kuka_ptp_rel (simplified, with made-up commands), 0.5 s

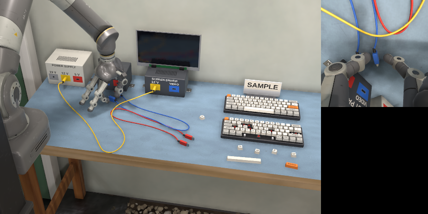R joints -10 51 -28 101 -132 -41 7, 614 -117 849, 4 -3 -100, -81 58 -5, 28, tips 0 -21 176, 30 126 155, 0 30 178, -30 127 155. Torso joints 815. Camera -733 -653 1822, 79 20 -58, 24 -97 0

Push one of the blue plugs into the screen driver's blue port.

PTP_REL {A1 0.14, A2 0.53, A3 0.23, A4 -0.24, A5 0.20, A6 0.32, A7 -0.23}
GRIP(27.0)
SET_middle({middle_x 0.0, middle_y -1.7, middle_z 0.4})
